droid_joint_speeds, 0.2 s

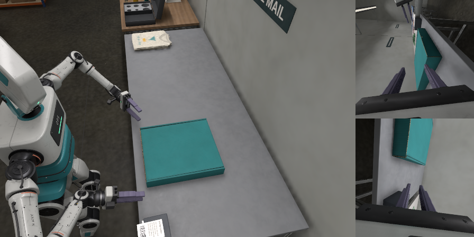R joints 73 77 -124 140 -33 -68 21, 450 -284 128, 94 2 -35, 35 1 94, 30. L joints 79 71 -127 92 -143 -50 130, 489 241 120, 52 -85 -10, -20 0 -98, 67. Torso joints 375. Base. Camera 517 -763 1181, 14 65 -75, 98 -20 1

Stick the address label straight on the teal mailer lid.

[-0.49, 0.76, 0.34, -0.11, -0.62, 0.69, 0.30, 0.77, -0.03, -0.02, 0.00, -0.03, 0.02, -0.02, -0.02, 0.48, 0.009, 0.000, 0.000, 0.00]
